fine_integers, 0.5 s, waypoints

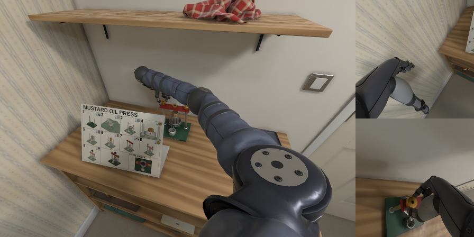R 642 -515 196, 0 0 -100, -14 -99 0, 15, tips 13 25 124, 15 66 125, 6 45 63, -10 43 56, -22 42 51. L 555 254 428, 0 0 -100, -100 0 0, 96, tips 15 12 123, 21 -106 124, 4 -106 125, -13 -107 122, -28 -104 102. Base. Head -47 41. Camera 106 -61 670, 51 -55 -66, -73 -68 0
64157,-51454,19612,31295,-2172,34,1496,1334,2549,12443,1479,6615,12535,645,4475,6294,-978,4272,5583,-2217,4192,5119,55510,25384,42819,-22218,22209,-29,9600,1507,1201,12308,2107,-10565,12424,401,-10619,12530,-1251,-10691,12154,-2811,-10437,10222,0,0,0,-8211,7160

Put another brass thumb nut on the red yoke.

64420,-51438,20588,31368,-2161,-1,2432,1269,1987,12435,1463,7257,12545,645,4425,6594,-978,4272,5783,-2167,4092,5319,55631,25293,42781,-22219,22211,-13,9600,1507,1201,12308,2107,-10565,12424,401,-10619,12530,-1251,-10691,12154,-2811,-10437,10222,0,0,2,-8187,7154
